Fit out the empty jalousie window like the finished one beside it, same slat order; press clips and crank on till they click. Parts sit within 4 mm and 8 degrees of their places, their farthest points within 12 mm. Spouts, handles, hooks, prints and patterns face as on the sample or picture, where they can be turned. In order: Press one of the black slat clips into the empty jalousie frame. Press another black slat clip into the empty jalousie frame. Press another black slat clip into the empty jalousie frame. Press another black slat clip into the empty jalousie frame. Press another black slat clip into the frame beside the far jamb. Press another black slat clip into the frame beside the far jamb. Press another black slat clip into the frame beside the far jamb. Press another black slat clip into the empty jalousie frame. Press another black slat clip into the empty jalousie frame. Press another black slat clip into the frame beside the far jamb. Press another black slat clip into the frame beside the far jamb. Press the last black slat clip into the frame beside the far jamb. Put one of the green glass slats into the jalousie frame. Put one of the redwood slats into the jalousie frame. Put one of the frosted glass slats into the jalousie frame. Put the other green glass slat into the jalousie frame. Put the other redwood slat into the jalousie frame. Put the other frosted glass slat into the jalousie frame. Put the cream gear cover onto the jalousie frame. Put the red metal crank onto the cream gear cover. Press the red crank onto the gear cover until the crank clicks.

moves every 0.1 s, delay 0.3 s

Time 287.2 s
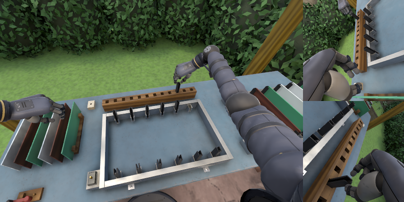C550 R539631397489597524402494479010t515529624i515565626m507543573r490540565l479539559e572586317 L409605319496596529418514445017t515469624i524437625m506437626r490460566l479461560e360552221

hold
hold
Rt500503500i501495500
Rt500504500i501494500
Ri501494500
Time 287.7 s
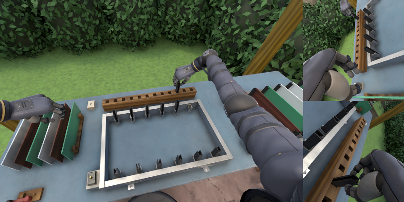C550 R539635397490596524402495479010t515529624i515565626m507543574r490540566l479539559e571587316 L409605319496596529418514445017t515469624i524437625m506437626r490460566l479461560e360552221

Rt500504500i500494500
Rt500501500i500497499
Rt501506498i501493497m500500499r500500499l500500499
Rt501511497i502490496m500500497r500500497l500500497
Rt501512496i502490496
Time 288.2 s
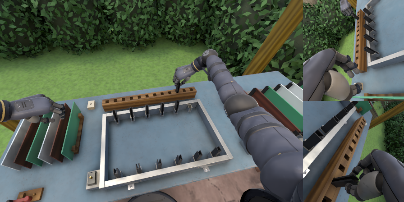C550 R539634397490596524402495479004t515532625i516559626m507543574r490540566l479539559e571587316 L409605319496596529418514445017t515469624i524437625m506437626r490460566l479461560e360552221

R500498500i502490497m500500497r500500497
R500491500i501489497m500500497r500500497l501501498
R500482500m500500497l501501498
R500475499m500500497r500500497l501501498
R502473496i502489496m500500497r500500497l500500498
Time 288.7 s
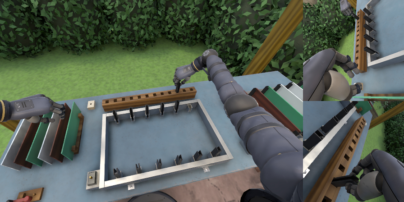C550 R539634397490597524402495479003t515533624i516559625m507544571r490540562l479539556e571587316 L409605319496596529418514445017t515469624i524437625m506437626r490460566l479461560e360552221

R511481483
R520492470m500500497r500501498l500500498
R525501462
R526506460500500500500
R524509463m500501498r499501499l500501499
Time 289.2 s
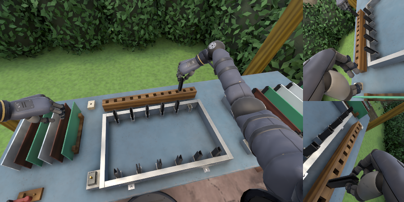C550 R542623392490596524402495479003t515533624i516558625m507544566r490540558l479540553e577588314 L409605319497596529418514445017t515469624i524437625m506437626r490460566l479461560e360552221

R520510468
R513512479
R506512490r500501499l500501499
R502507497
hold
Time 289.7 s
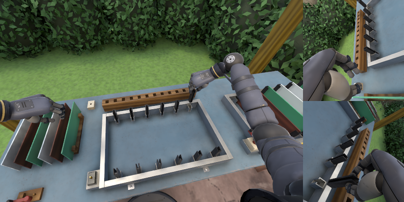C550 R554626373490596525402495480004t515533624i516558625m507545563r490542557l478541552e594601297 L409605319496596529418514445017t515469624i524437625m506437626r490460566l479461560e360552222

R500500500
hold
R500501500
R500503500500501501500
R499505500499502502500
R499507500499502501500
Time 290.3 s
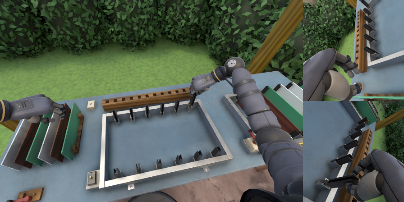C550 R555629371490596524402495479004t515533624i516558625m507545563r490542556l478542551e596602294 L409605319496596529418514445017t515469624i524437625m506437626r490460566l479461560e360552221

R500507500
R500508500
R500509500
R500512500
R500514500
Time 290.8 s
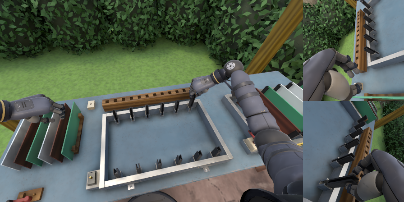C550 R555632371489597524402493482004t515533624i516558625m507545563r490542556l478542551e595604293 L409605319496596529418514445017t515469624i524437625m506437626r490460566l479461560e360552221

R500514500
R500511500
R500506500
R500502499
hold
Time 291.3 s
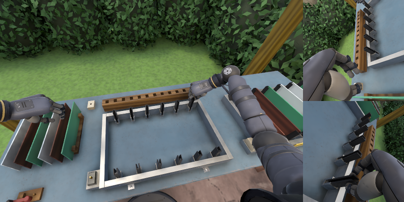C550 R555639371489597524402493482004t515533624i516558625m507545563r490542556l478542551e594605292 L409605319496596529418514445017t515469624i524437625m506437626r490460566l479461560e360552221

hold
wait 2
R500502500t503519494i503482493m500500501l500499501
R500505500t504528488i505473487
R500507500t504529487i505472485
R500511500500500500500t504529487i506471485m500500499r500501500l501500500
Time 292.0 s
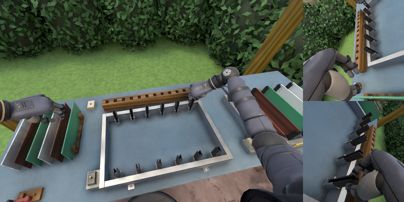C550 R555640371489597524402494482004t515533624i516558625m507545563r490542556l478542551e594606291 L409605319496596529418514445017t515469624i524437625m506437626r490460566l479461560e360552221

R500515500
R500518500
R500518500
R500516500
R500510500
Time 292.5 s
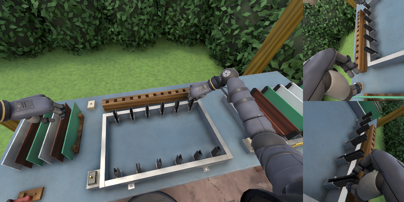C550 R555642372489596525402493482002t515535623i516558625m507545563r490543556l478541551e594607292 L409605319496596529418514445017t515469624i524437625m506437626r490460566l479461560e360552222

R500504500
R500500500
R500497500
R500497500
hold
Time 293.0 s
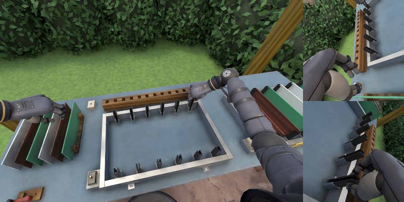C550 R555641371489596525402493482002t514534623i516558625m507545563r490543556l478541551e594606291 L409605319496596529418514445017t515469624i524437625m506437626r490460566l479461560e360552222

hold
R500499500t502515495i503485494 L497506503499502500500
R500500500t500501500i500500501 L494514507499505500500
Rt500498500i500501500 L491522511498509500500
R500499500t500497500i499502500 L488528514497512499500
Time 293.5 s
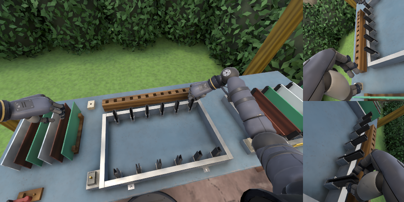C550 R555641371489596524402493482002t515534623i516558625m507545563r490543556l478541551e594606291 L409605319496596529417514445017t515469624i524437625m506437626r490460566l479461560e359552221

R500492500t500497500i499503499 L487532516497514499500
R500482500 L486534517497515500500e502513532
R503474498499501501500t500499500i500503500m500500501r500500501l500500501 L487534516497515500500e505516536
R507470495498502503500m500499505r500498503 L488532516497514501500e507519534
R517468489497503504500i500502500m500499504r500499503l501498505 L492530510498511501500e507517527
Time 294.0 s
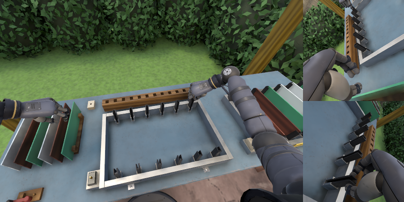C550 R555638371489596524402493482008t515530624i515561625m507545563r490543556l478541551e594606291 L403620326503597524408512463017t515469624i524437625m506437626r490460566l479461560e360558232

R527469482496504506500m499499507r500498506l500499504 L495524506499508501500e506512519
R534472476495506507500l500499502 L498520502e504508511
R536475474494506507500t500499501m499501504r500500504l500500502 L500517500
R537477474494506508500m500500502r500500502 L500515499
R537477475495506509500m500500502r500500502 L499513500500500500500
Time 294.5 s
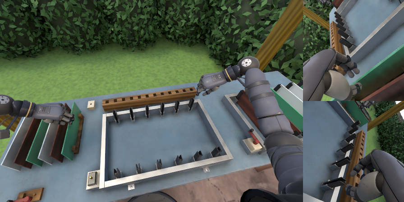C550 R564622365483596520402485488009t515530624i515565625m506543569r490541561l478540556e601602289 L399636332507598519402511483017t515469624i524437625m506437626r490460566l479461560e363567247

R536477475495506509500m500500502l500500502 L500507500
R537477475495506509500m500500502r500500502e523488475 L500502500
R537477474495507509500m500500502e525484473
R537477474495507509500e521485473
R536478474496506508500l501499501e520482473
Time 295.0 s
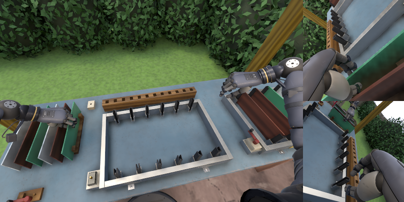C550 R584608350470594514405469502011t515529625i515565625m506543573r490541565l478540558e613599276 L399642332507598519402510483017t515469624i524437625m506437626r490460566l479461560e364570250

R536479475497505508500e516484476
R534483476497505507500e511489480
R530490478497504506500e509490481
R520502486498502504500e505495487
R510509494499501502500e500502494
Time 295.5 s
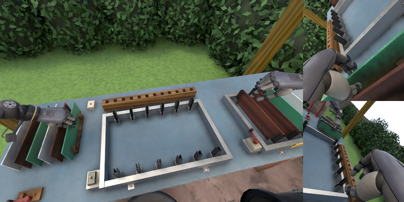C550 R604595336456589512412454516011t515529625i515565625m506543574r490541566l479539560e625590261 L398642332507598519402510483017t515469624i524437625m506437626r490460566l479461560e364570250

R503508498499501501500e499503497
hold
hold
hold
Lt500497500i500504500m500505499
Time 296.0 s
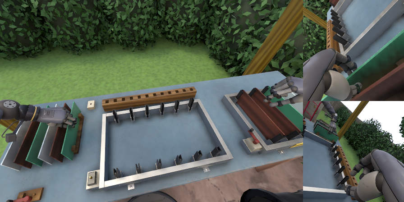C550 R611596330451587512416450521011t515529625i515565625m506543574r490541566l479539560e627589255 L398642332507598519402510483017t515469624i524437625m506437626r490460566l479461560e364570249

Lm500506499
Lt500497501i500505500m500505500
Lt500497500i500505500m500504500
Lt500496500i500505500m500504500
Lt500495500i500505500m500505500
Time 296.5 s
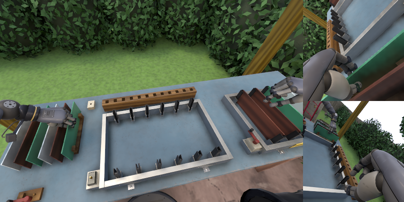C550 R611596331451587512416450521011t515529625i515565625m506543574r490541566l479539560e627589255 L398642332507598519402510483012t515467624i524439625m506441625r490460566l479461560e364570250

Li500505500m500505500
Li500501500m500499500
Lt500494498i499503499m500503498l500500499
Lt501487495i498506497m499506496r500500497l500500497
Lt502483493i498509496m499509495l501500497
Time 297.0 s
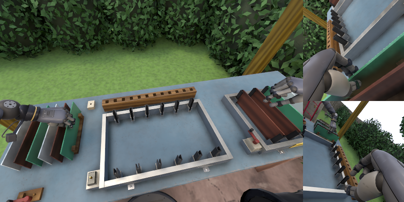C550 R611596331451587512416450521011t515529625i515565625m506543574r490541566l479539560e627589255 L398642332507598519402510483003t515463625i524445626m506446626r490460566l479461560e364570250

Lr500500497
Li498510496m499509496r500500497l501499497
hold
Lm500509496r500500497
L500497500r500499497l500500498
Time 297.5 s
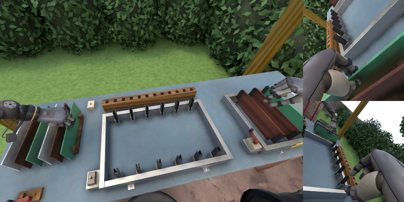C550 R611596331451587512416450521011t515529625i515565625m506543574r490541566l479539560e627589255 L398642332507598519402510483000t515461624i524446625m506446625r490460563l479461557e364570250

L500495500
L500492500t501484494i498509497r500499497l500500498
L500491500
L500493500
Lr500499499l500499499
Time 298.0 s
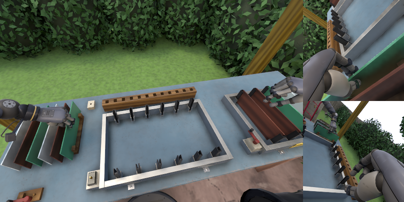C550 R611596331451587512416450521011t515529625i515565625m506543574r490541566l479539560e627589255 L399641332507598519402510483000t516462624i524446625m507446625r490460559l479460554e364569249

hold
hold
L500492499t502482493i497509496r499499499l500499499
L501483499t502481493i497510496m498509496
L501474500r499498499
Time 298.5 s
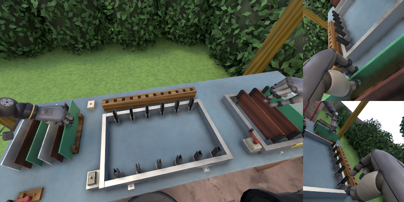C550 R611596331451587512416450521011t515529625i515565625m506543574r490541566l479539560e627589255 L398639332507598519402510483000t515462624i524447626m507447625r490459557l478459552e363568249

L504469500t502480492
L516467501
L530469501e499490502
L541475501e500490506
L548483501
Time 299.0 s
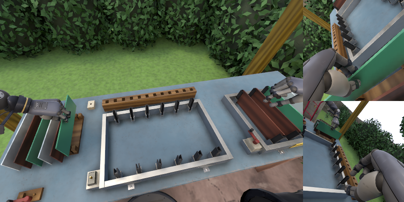C550 R611596331451587512416450521011t515529625i515565625m506543574r490541566l479539560e627589255 L399629332507598519402510483000t515462624i523446626m505447625r490457556l478458551e362565247

L552489501499500501500
L553493501
L552495501
L552495501
L552495501e512501528
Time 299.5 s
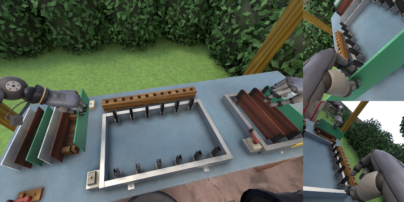C550 R611596331451587512416450521011t515529625i515565625m506543574r490541566l479539560e627589255 L422617333506598518402509483000t515462624i523446626m505447625r489457556l478458551e363562252

L552495501500500500500e515500531
L552495501e518500533
L552496501500500500500e521498535
L552495501e524499535
L552495501500500500500e528500535
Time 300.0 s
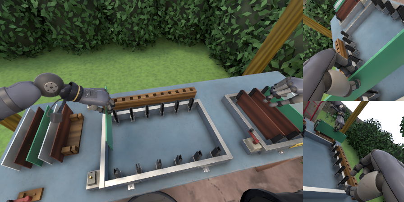C550 R611597331452587512416450521011t515529625i515565625m506543574r490541566l479539560e627589255 L454614334505598518402508483000t515461624i523446626m505447625r489457556l478458551e370564267

L552495501500500501500
L552495501
L552495501
L552495501t501481492i498511495
L552495500500500500500e543496528
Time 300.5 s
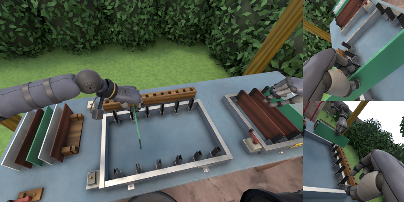C550 R611597331452587512416450521011t515529625i515565625m506543574r490541566l479539560e627589255 L483612334504598517402507483000t515461624i523446626m505447625r489457556l478458551e384563287

L552495501e544494525
L552495501500500500500
L551495501
L551495501500500500500
L552495501
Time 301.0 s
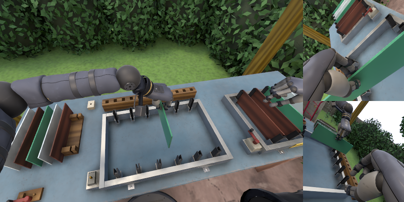C550 R611596331452587512416450521011t515529625i515565625m506543574r490541566l479539560e627589255 L510610335503599517402506483000t515462624i523447625m505447625r489457556l478458551e407562303

L552495500
L551495500e551494505
L550498501501500501500
L546503501
L536510501500500500500
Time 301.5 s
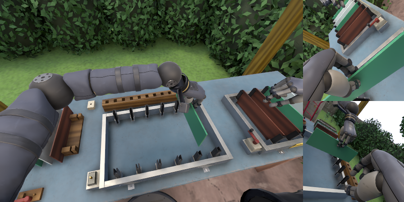C550 R611597331452587512416450521011t515529625i515565625m506543574r490541566l479539560e627589255 L541608335503599516402506483000t515462624i524447625m505447625r489457556l478458551e435562310

L525515501
L512515500
L504512500
L500506500
hold
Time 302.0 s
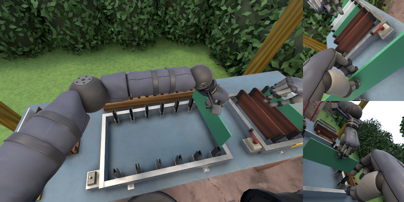C550 R611596331451587512416450521011t515529625i515565625m506543574r490541566l479539560e626589255 L561611336501599516402504483000t515462624i524447625m505447625r489457556l478458551e458562309

L499500500
hold
hold
L500500499502499499500
L500500498503499498500
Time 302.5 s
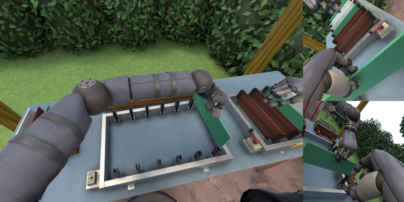C550 R611596331451587512416450521011t515529625i515565625m506543574r490541566l479539560e627589255 L562615336502599516402505483000t515462624i524447625m505447625r489457556l478458551e460565308

L499500498503500498500
L499501499502500499500
L499501500501499499500
hold
hold
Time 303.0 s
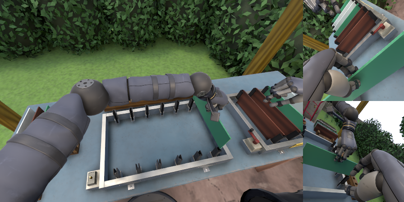C550 R611596331451587512416450521011t515529625i515565625m506543574r490541566l479539560e627589255 L562615336504598520402508482000t515462624i524447625m505447625r489457556l478458551e458565309

L500499499
hold
L500500500
L500502500m500510495
L499504500
L499504500
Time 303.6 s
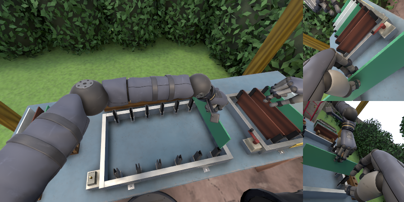C550 R611596331451587512416450521011t515529625i515565625m506543574r490541566l479539560e627589255 L562616336504598521402508482000t515462624i524447625m505447625r489457556l478458551e458565309

L499504500
L500505500
L500506500
L500506500
L499506500e500510498
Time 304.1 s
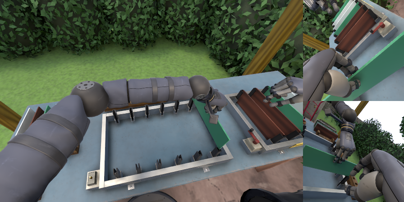C550 R611596331451587512416450521011t515529625i515565625m506543574r490541566l479539560e627589255 L562617336504598521402508482000t515462624i524447625m505447625r489457556l478458551e458567308

L499506500e499513497
L499505500
L500503499
hold
hold
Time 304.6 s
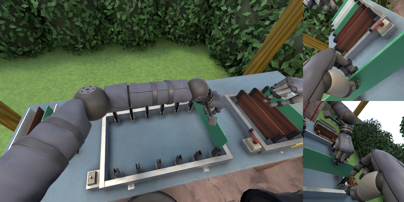C550 R611596331451587512416450521011t515529625i515565625m506543574r490541566l479539560e627589255 L562620336505598521402509482000t514462624i523447625m505447625r489457556l478458551e458571308

L500507498t503477490i497512495m500512493
L500513498t505468483i496516492m500516490
L500519498t505467483i496517492
L501523497t506467483m499517490
L501526497e503519494
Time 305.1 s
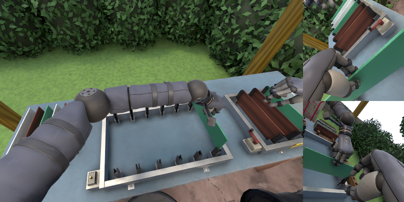C550 R611597331451587512416450521011t515529625i515565625m506543574r490541566l479539560e627589255 L562622336505598521402509481000t514462624i523447625m506447625r489457556l478458551e458572307

L501528497e503525491
L500529497
L500528496499501500500
L500525497
L501520497i493518491e503514493
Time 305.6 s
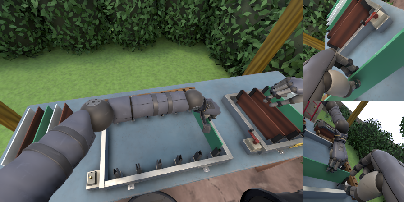C550 R611596330451587512416450521011t515529625i515565625m506543574r490541566l479539560e627589255 L562634337505598521402509481000t515461624i526448625m506447625r489457556l478458551e459580305

L500514498i494515493e502512494
hold
hold
L500507499t504474488i496512494m499512493
L500501499t501491497i499504498m500504498
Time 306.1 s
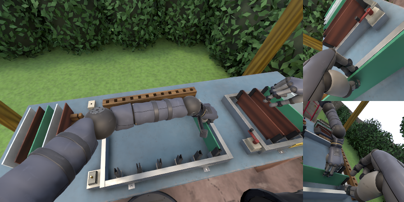C550 R611596331452587512416450521011t515529625i515565625m506543574r490541566l479539560e628589256 L563641337506598521402510482000t514461624i524448625m506448625r489457556l478458551e461586303

L500500499t500501500i501500500m500499500
L500499499t500502500i501498500m499498500
L500491499t500503500i500497500m500497500
L499480499t500503500i500496500m500496500
L494472499t500507500i500492500m500492500r500502504l501502503
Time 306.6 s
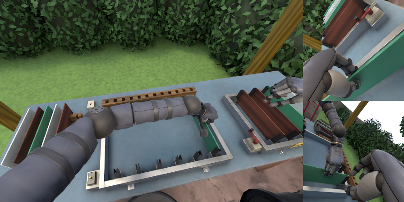C550 R611597330451587512416450521011t515529625i515565625m506543574r490541566l479539560e627589255 L562640336505598520402508482002t514463624i524446625m507446625r489457556l478458551e460586302

L486470500t501505500l500501503
L469479500t501503500r500502507l501502505
L454489499r500500504l500501503e453495507
L446496498r500500502l500500502e447498503
L445500498r500500502l500500502e447499498
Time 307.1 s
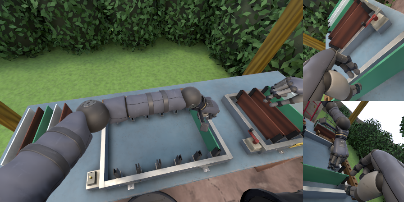C550 R611596331451587512416450521011t515529625i515565625m506543574r490541566l479539560e626589255 L559629336505598520402508482016t514470624i524439625m506438625r490458558l478459553e455581305

L446502497
L446502497r500500502
L446501498r500500502l501500502
L446501499
L447501498
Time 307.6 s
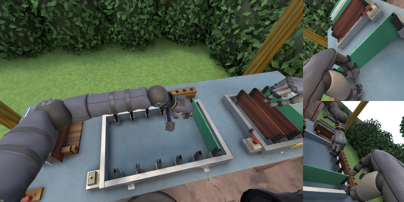C550 R611596331451587512416450521011t515529625i515565625m506543574r490541566l479539560e627589255 L529626335505598520402509482018t515470624i524437625m506437625r490459564l478460558e428580305

L447501498499500500500r500501501l500501501
L447501498e456490476
L447501498
L446501498
L447501498
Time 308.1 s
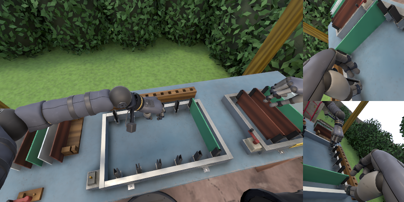C550 R611596331451587512416450521011t515529625i515565625m506543574r490541566l479539560e627589255 L499627334505598520402509482018t515470624i524437625m506437625r490460566l478461560e401579295

L447501499499501500500
L447501499
L447501498500500500500
L447501498
L447501498e480490468
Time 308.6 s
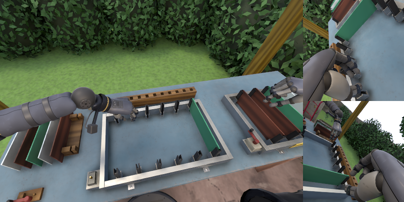C550 R611597331451587512416450521011t515529625i515565625m506543574r490541566l479539560e627589255 L469627333506598519402509483018t515470624i524437625m506437625r490460566l478461560e380574279

L447501499e484491471
L447501499499500500500e486493471
L447501498e489493474
L446501498500501500500e491493477
L446501498
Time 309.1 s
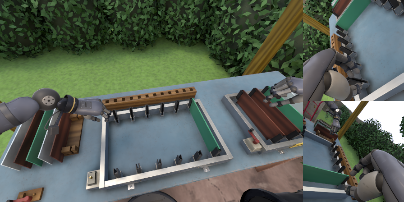C550 R611596331451587512416450521011t515529625i515565625m506543574r490541566l479539560e627589255 L440627332506598520402509482018t515470624i524437625m506437625r490460566l478461560e367569260

L447501498500500500500
L448501499
L447503499499500500500
L449505499
L460513498
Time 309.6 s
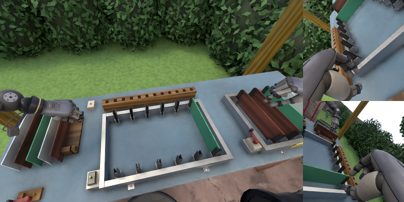C550 R611596331451587512416450521011t515529625i515565625m506543574r490541566l479539560e627589255 L410628331507598519402510483018t515470624i524437625m506437625r490460566l478461560e362566247

L472520499
L486522500
L496520500e502504505
L500518500e502503505
L500514500
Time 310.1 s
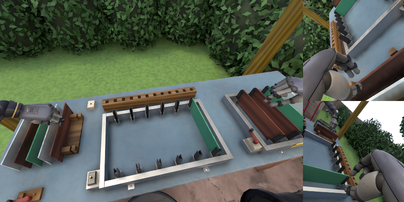C550 R611596331452587512416450521011t515529625i515565625m506543574r490541566l479539560e627589255 L388634330507598519402511483018t515470624i524437625m506437625r490460566l478461560e362567245

L501509499
L500503500
hold
hold
Lt500497500i500503500m500504500
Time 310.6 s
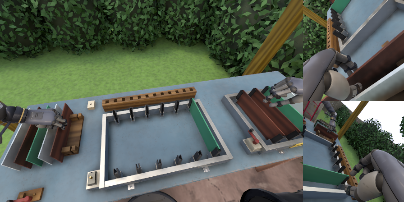C550 R611597331451587512416450521011t515529625i515565625m506543574r490541566l479539560e627589255 L388642330507598519402510483018t515470624i524437625m506437625r490460566l478461560e363570247

Lt500496500i500504500
Li499504500m500504500
Lt500497500i499505500m500505500
Lt500497500i500505500
Lt500497500i500505500m500505500
Lt500497500i500505500m500505500
